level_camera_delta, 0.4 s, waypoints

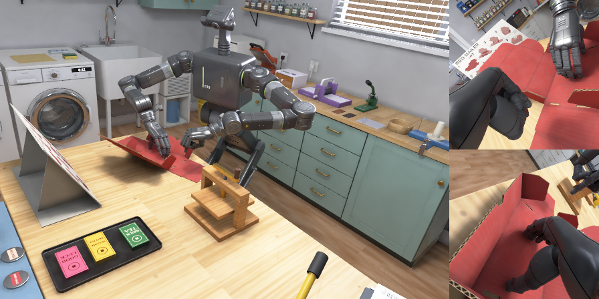R -234 726 1349, -5 99 -10, 83 -1 -56, 85, tips 15 -5 124, 21 96 125, 4 95 125, -12 97 122, -28 97 106. L -95 640 1213, -38 93 -3, 92 38 7, 0, tips 21 -44 80, 18 -48 125, 6 -44 74, -10 -40 66, -22 -39 59. Base. Camera 1522, 4 46 89, 100 -10 0

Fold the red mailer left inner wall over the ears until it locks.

R498515502500500500485t500504501i501500500m500500500r500500500l500500500 L546520486496547487500t500500500i500500500m500500500r500500500l500500500 B500500500
